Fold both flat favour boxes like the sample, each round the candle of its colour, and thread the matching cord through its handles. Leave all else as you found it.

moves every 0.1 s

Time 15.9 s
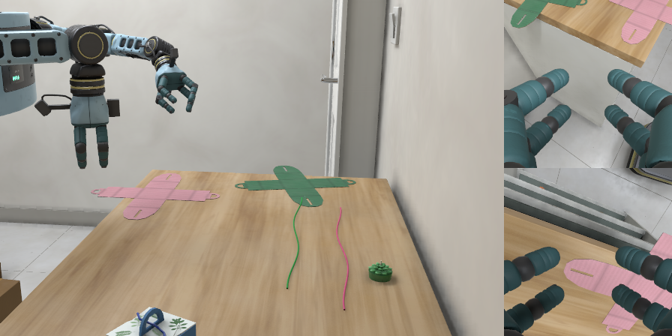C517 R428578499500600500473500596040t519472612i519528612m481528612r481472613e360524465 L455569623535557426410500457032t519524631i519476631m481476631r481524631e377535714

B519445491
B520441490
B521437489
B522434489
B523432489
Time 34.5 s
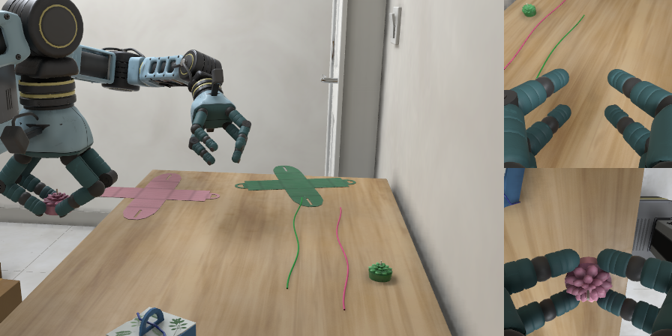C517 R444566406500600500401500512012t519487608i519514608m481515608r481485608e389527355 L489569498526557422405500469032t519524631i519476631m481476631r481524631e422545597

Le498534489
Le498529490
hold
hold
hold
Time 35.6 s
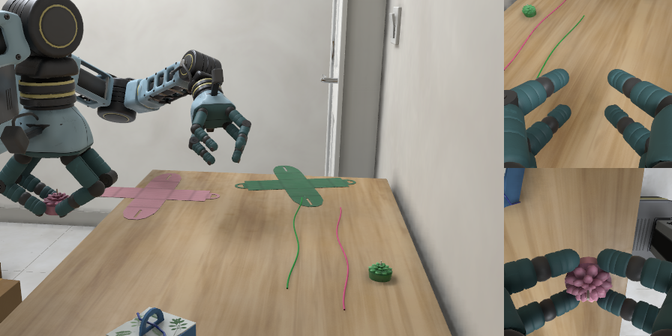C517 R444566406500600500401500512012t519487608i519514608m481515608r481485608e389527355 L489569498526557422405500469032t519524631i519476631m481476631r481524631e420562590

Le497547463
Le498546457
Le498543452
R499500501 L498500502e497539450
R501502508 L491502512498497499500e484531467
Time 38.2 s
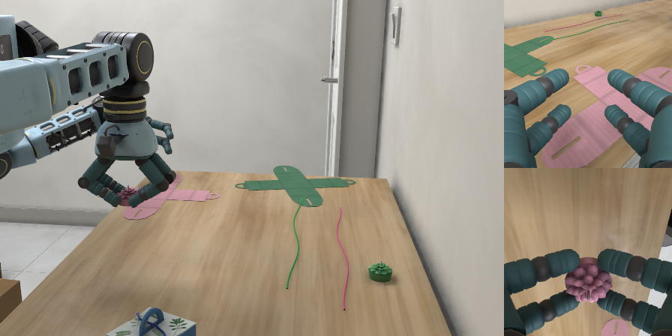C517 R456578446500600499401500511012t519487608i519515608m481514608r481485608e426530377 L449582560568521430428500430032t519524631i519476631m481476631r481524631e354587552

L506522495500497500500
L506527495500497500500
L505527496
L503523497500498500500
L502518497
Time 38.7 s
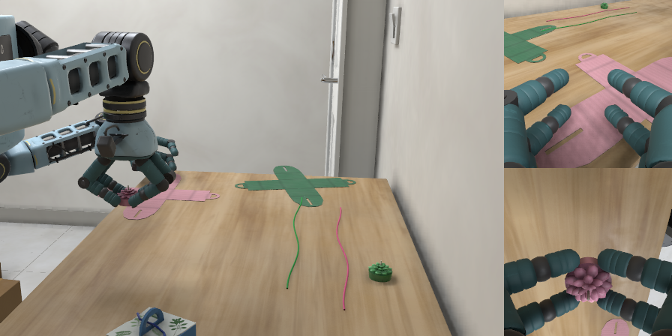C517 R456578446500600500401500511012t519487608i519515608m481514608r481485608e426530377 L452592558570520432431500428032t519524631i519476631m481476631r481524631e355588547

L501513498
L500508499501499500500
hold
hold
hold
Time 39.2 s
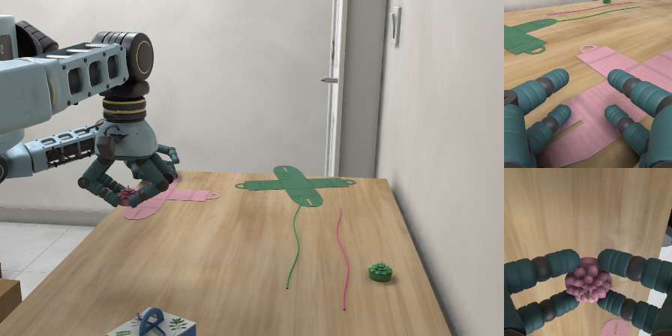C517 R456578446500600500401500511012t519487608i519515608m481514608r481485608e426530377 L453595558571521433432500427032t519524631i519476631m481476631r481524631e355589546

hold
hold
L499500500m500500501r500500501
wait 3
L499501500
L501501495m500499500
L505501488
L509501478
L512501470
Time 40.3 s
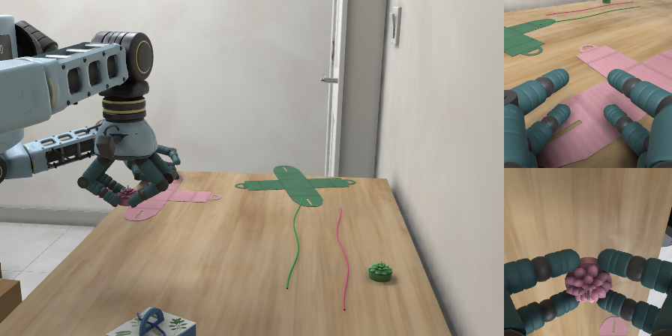C517 R456578446500600499401500511012t519487608i519515608m481514608r481485608e426530377 L454595555571521433432500427032t519524631i519476631m481475632r481523631e355589544

L514501466499500500500m500500499r500502499
L515501464m500501499
L516501463r500503500
L516500463
L516501463
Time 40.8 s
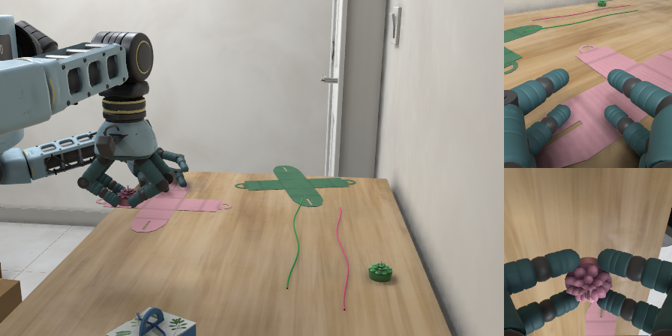C517 R456578446500600499401500511012t519487608i519515608m481514608r481485608e426530377 L459595542571521433432500427032t519524631i519476631m481476630r481524630e356589538

L516501463
L516501463m500501501r500502501
L516501463
L514501467
L512501472
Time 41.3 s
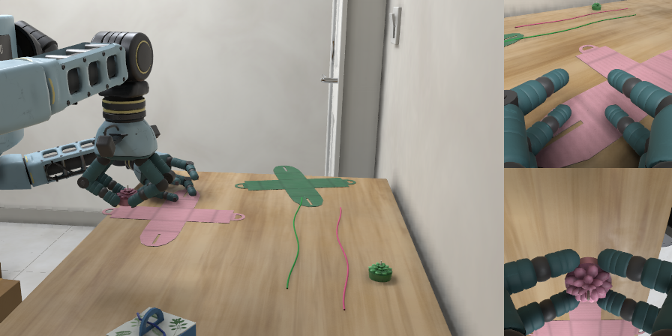C517 R456578446500600499401500511012t519487608i519515608m481514608r481485608e426530377 L467595526572520433432500427032t519524631i519476631m481476631r481524631e358590532

L508501480
hold
L501501495m500499500
L500501498
hold
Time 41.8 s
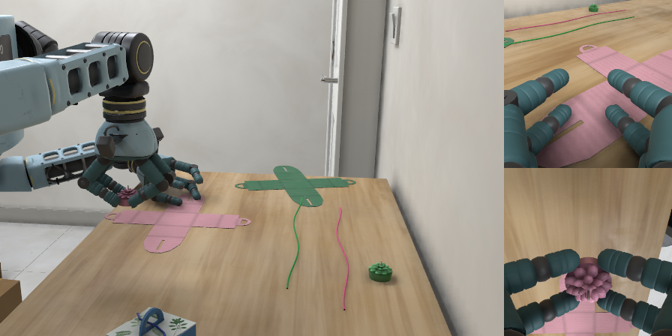C517 R456578446500600500401500511012t519487608i519515608m481514608r481485608e426530377 L469595521571520433432500427032t519524631i519476631m481477631r481525631e359590530

hold
L499493499500504501500e501503520
L500486499500509501500e505505536
L500486499500515500500r500500501e514508544
L500490499500519500500r500499500
L500496498500521500500
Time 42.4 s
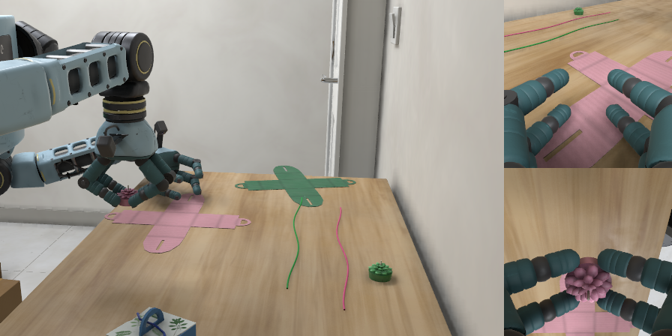C517 R456578446500600500401500511012t519487608i519515608m481514608r481485608e426530377 L469592520561521424422499437032t519524631i519476631m481476631r481525632e362592542

L500498498500521500500
L500500498500519500500
L500503499500516500500
L499509499500511500500
L499513499500507500500
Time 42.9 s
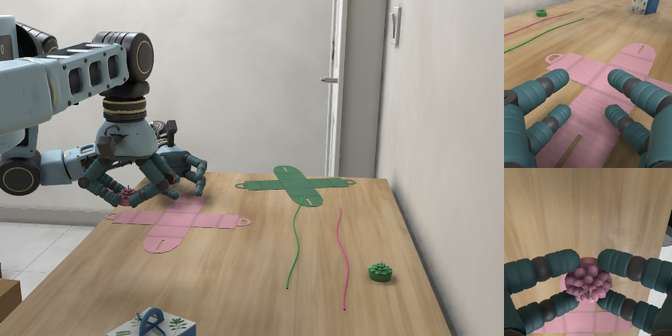C517 R456578446500600500401500511012t519487608i519515608m481514608r481485608e426530377 L469592519540521411409499459032t519524631i519476631m481476631r481524631e373594553

L499511499
hold
hold
hold
hold
Le496495517
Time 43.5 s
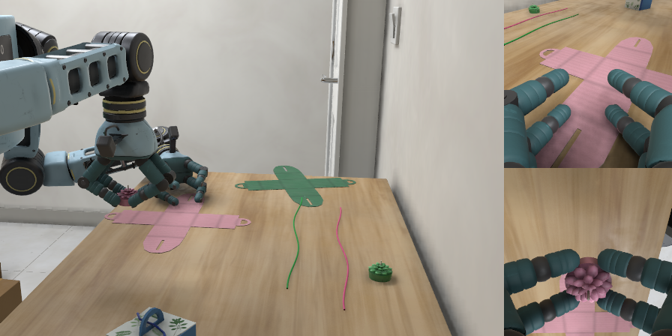C517 R456578446500600500401500511012t519487608i519515608m481514608r481485608e426530377 L469595519537521410408499462032t519524631i519476631m481476631r481524631e374594553

Le493488535
Le492481550
Lr500499499e495476555
Le498472555
L499500500e502469553
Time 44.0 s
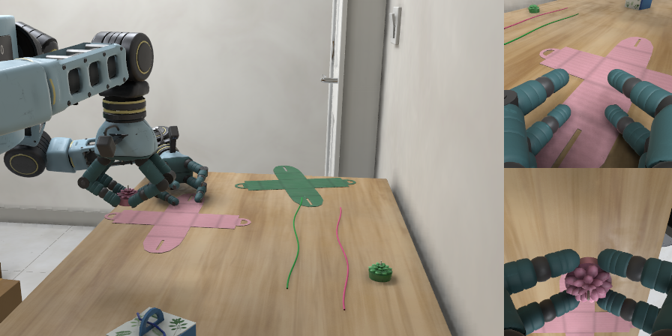C517 R456578446500600500401500511012t519487608i519515608m481514608r481485608e426530377 L469595519537521410408499462032t519524631i519476631m481476631r481524631e372587571

Le504472542
hold
hold
hold
hold
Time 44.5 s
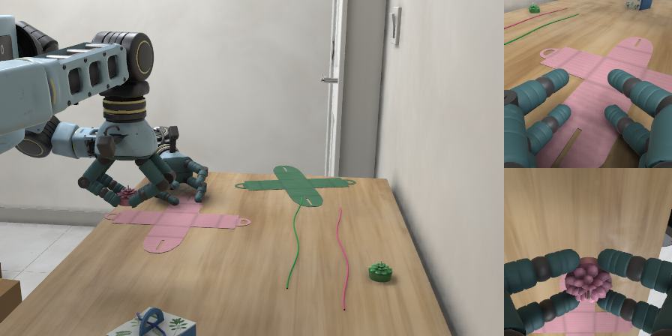C517 R456578446500600500401500511012t519487608i519515608m481514608r481485608e426530377 L469595519537521410408499462032t519524631i519476631m481476631r481524631e373580582

hold
Lr500500501
L499501499
L502501493
L506501484r500501500
L511501474
L515501467
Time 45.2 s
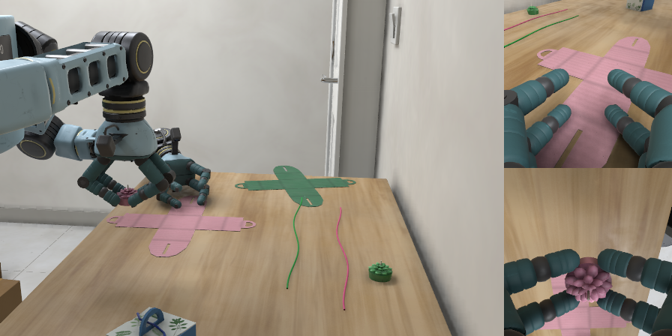C517 R456578446500600499401500511012t519487608i519515608m481514608r481485608e426530377 L471595514537521410408499462032t519524631i519476631m481476631r481524631e375581581

L516501463
L517501462
L517501461
L516501461
L514501465
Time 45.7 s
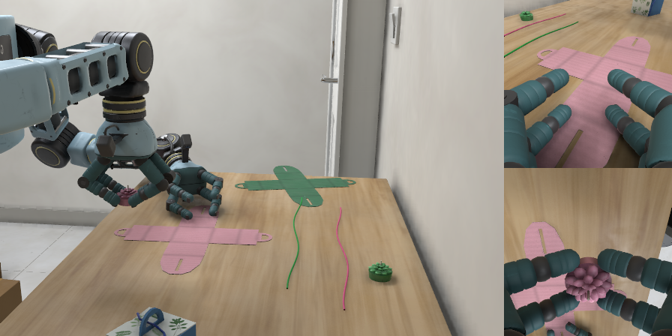C517 R456578446500600499401500511012t519487608i519515608m481514608r481485608e426530377 L478595499537521410408500462032t519524631i519476631m481477631r481524631e386585578

L511501472
L507501481
hold
Lm500498501
Lr500499500
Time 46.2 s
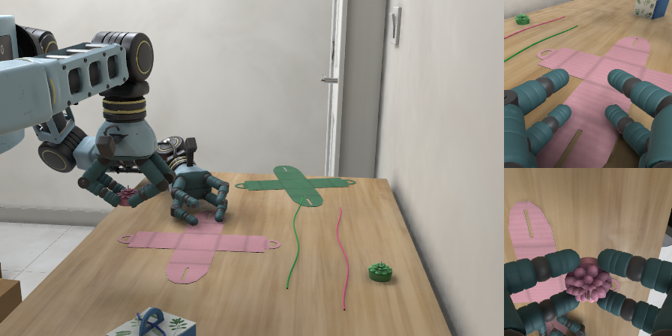C517 R456578446500600499401500511012t519487608i519515608m481514608r481485608e426530377 L481595493537521410408500462032t519524631i519476631m481476631r481524631e391587575

hold
hold
R508505508
R518510516
R529516526 L500501499
R535519531501500499500 Lr500501500
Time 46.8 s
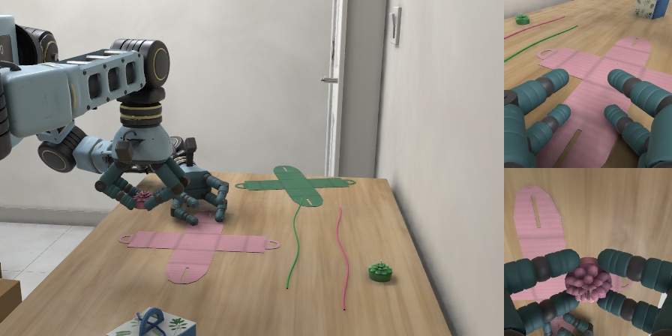C517 R462581452499600499401499511012t519487608i519515608m481514608r481485608e430531381 L481595493538521410408500462032t519524631i519476631m481476631r481523631e391587575

R538521534i500497499m500497498r500502500
R538521534t500502499i500497498r500503499
R535519530m500496497
R529515525
R518510516m500496498
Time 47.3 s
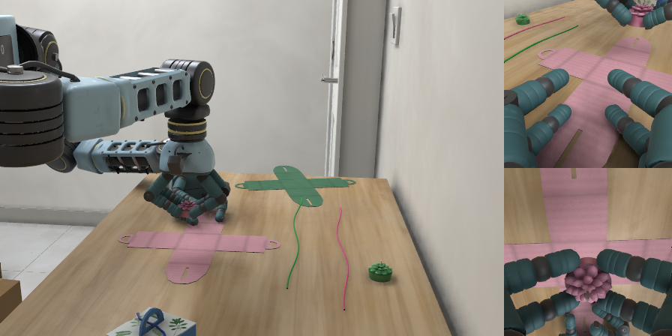C517 R476589464499600500401499511011t519487608i519514607m481514607r481486608e438535397 L481595493538521410408500462032t519524631i519476631m481476631r481524631e391587575

hold
hold
Rt500501500i500499500m500499499r500501499
Lr500500501
Lm500498500
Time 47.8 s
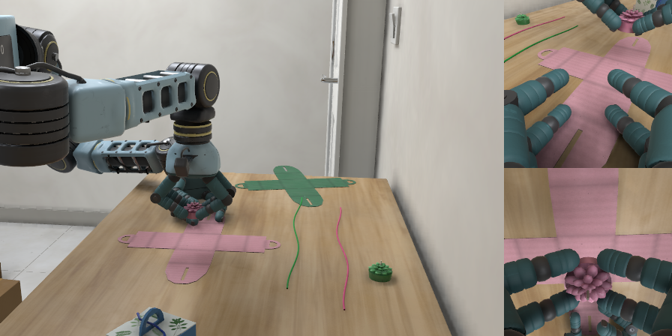C517 R478590466500600500401500511012t519486608i519514608m481515608r481485608e439535400 L481595493537521410408500462032t519524631i519476631m481476631r481524631e391587575

R500506503m500498499
R501516509500501500500
R502525513
R502529513
R501528510
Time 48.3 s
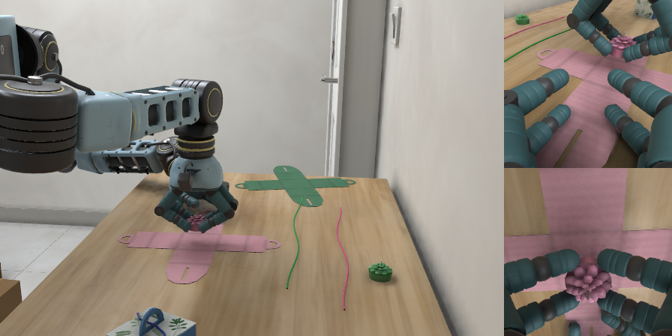C517 R479598470500600500401500512012t519486608i519514608m481515608r481485608e439538403 L481595493537521410408499462032t519524631i519476631m481476631r481524632e391587575

R501523507t500502499i500498499m500497499r500503499
R500516504t500502498i500497498 Lr500501499
R500509502t500501499i500499499m500498499r500502499
hold
hold
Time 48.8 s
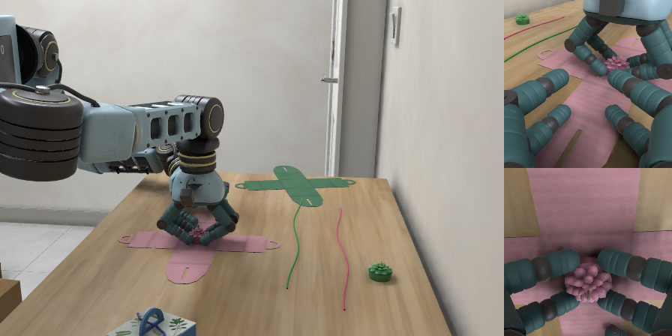C517 R479603471500600500401500512012t519487608i519514608m481515608r481486608e440541406 L481595493537521410408499462032t519524631i519476631m481476631r481524631e391587575

Ri500498499
hold
Ri500499499r500501499 Lm500498501
Ri500499500m500499500r500501500
R499499500t500499500i500501500m500501500r500499500 Lr500500501
R499498500t500497500i500504500m500503500r500497500
Rt500494500i500506500m500505500r500495500
R499497499t500488501i500511501m500511501r500489501
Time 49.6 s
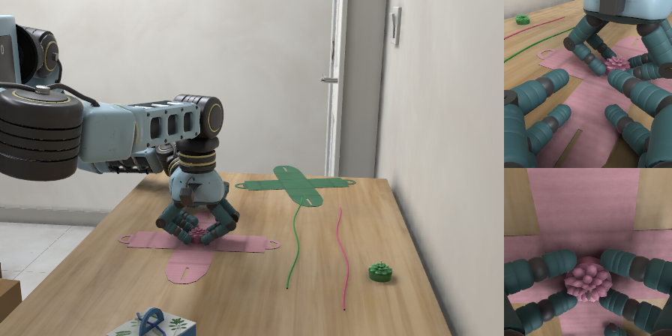C517 R479603471500600500401500512016t519485608i519517608m481517608r481484608e440541406 L481595493537521410408499462032t519524631i519476631m481476631r481524631e391587575

R499496499i500508501r500491501
R500489499t500494501i500505501m500506501r500494501
R499483499500499500500t500499501m500502501
R493484500500492500500
R486490500500483500500
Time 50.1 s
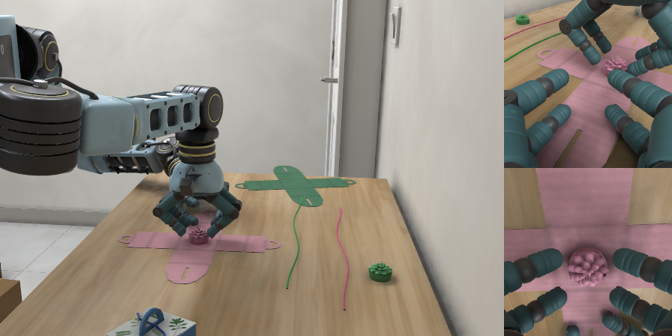C517 R479599471500600500400500510034t519475610i519525609m481525610r481475609e440539405 L481595493537521410408499462032t519524631i519476631m481476631r481524631e391587575

R478495501501473500500
R474498501501467501500 Lr500500499
R471498501501463501500
R471499502501462501500
R471498502501462501500
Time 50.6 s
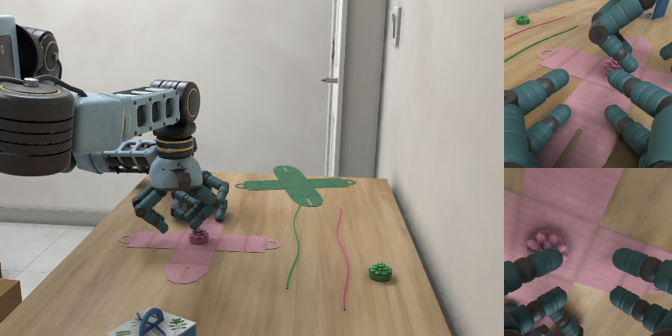C517 R469597472500600501406500465034t519475610i519525609m481526610r481475610e439538401 L481595493537521410408499462032t519524631i519476631m481476631r481524631e391587575

R470498502501462502500
R470498501501462502500
R470499501501462501500
R471499502501462501500
R471498502501462501500 Lr500501500
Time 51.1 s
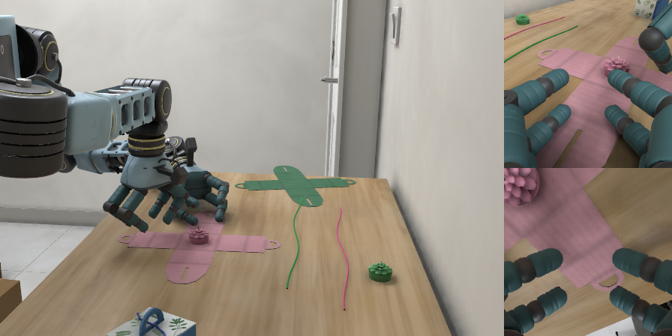C517 R458597473498600502434500425034t519475610i519525609m481526610r481475610e438538398 L481595493537521410408500462032t519524631i519476631m481476631r481524631e391587575

R471498502500462501500 Lr500501501
R471499501501463501500
R474505501501468501500 Lm500497500
R479511501501474501500
R487515501500483501500
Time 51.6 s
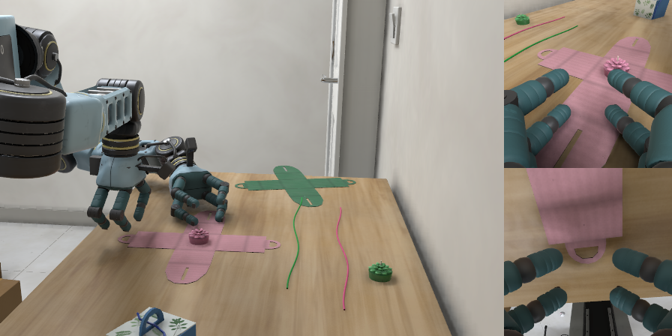C517 R446597474496600501480500402034t519475610i519525609m481526610r481475610e438538398 L481595493537521410408500462032t519524631i519476631m481476631r481524631e391587575

R493517500500490501500
R497515500
R498512499
R499507499
Lm500498501
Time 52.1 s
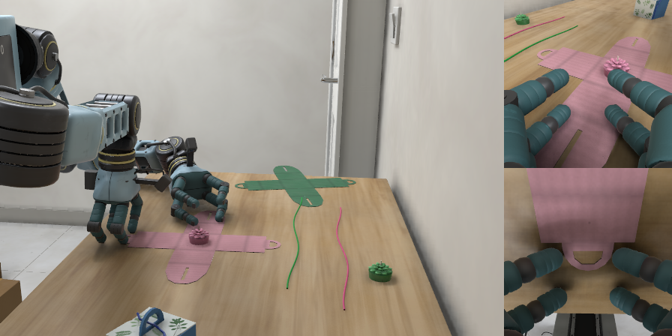C517 R444603474495600500492500400034t519475610i519525609m481526610r481475610e437541398 L481595493537521410408499462032t519524631i519476631m481476631r481524631e391587575

hold
hold
R499502499t500510500i500490500m500489499r500510500
R499503499t500504499i500494498m500494498r500506498
Rt500508496i500488494m500489494r500512494
Rt500510493i500485490m500487490r500514490
